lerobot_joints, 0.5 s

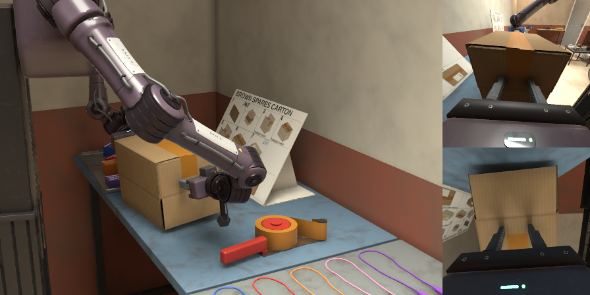R joints 36 32 -71 61 -67 47 -17, 347 -37 961, -34 91 -21, -93 -36 -6, 50. L joints 22 72 -113 90 46 49 41, 231 233 960, 37 -90 -22, -93 -37 -7, 50. Torso joints 940. Base. Camera 162 -1506 1511, 17 94 -30, 98 -18 -1
{"right_j1.pos": 35.7, "right_j2.pos": 32.2, "right_j3.pos": -70.9, "right_j4.pos": 60.9, "right_j5.pos": -67.1, "right_j6.pos": 47.0, "right_j7.pos": -16.7, "right_grip.pos": 45, "left_j1.pos": 21.8, "left_j2.pos": 71.8, "left_j3.pos": -112.6, "left_j4.pos": 90.0, "left_j5.pos": 46.4, "left_j6.pos": 48.8, "left_j7.pos": 41.1, "left_grip.pos": 45, "t1.pos": 939.6, "forward.pos": 0.0, "left.pos": 0.0, "turn_left.pos": 0.0}

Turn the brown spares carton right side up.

{"right_j1.pos": 28.4, "right_j2.pos": 41.4, "right_j3.pos": -66.7, "right_j4.pos": 76.5, "right_j5.pos": -55.0, "right_j6.pos": 46.7, "right_j7.pos": -35.1, "right_grip.pos": 45, "left_j1.pos": 23.8, "left_j2.pos": 74.0, "left_j3.pos": -119.3, "left_j4.pos": 97.4, "left_j5.pos": 53.9, "left_j6.pos": 42.7, "left_j7.pos": 11.0, "left_grip.pos": 45, "t1.pos": 939.6, "forward.pos": 0.0, "left.pos": 0.1, "turn_left.pos": 0.0}
